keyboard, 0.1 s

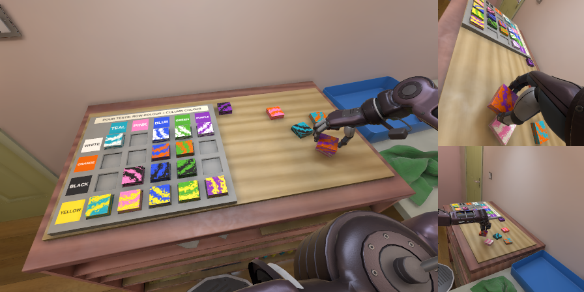R 313 413 371, 0 100 0, -89 0 46, 47, tips 13 9 105, 20 69 105, 5 69 105, -8 34 48, -18 34 43. Base. Head -31 50. Camera 1380, 0 76 65, 100 0 0

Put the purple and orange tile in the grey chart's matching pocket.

> a23 r1 w2 q3 x15 ring -1 1 -1 little 0 1 -1
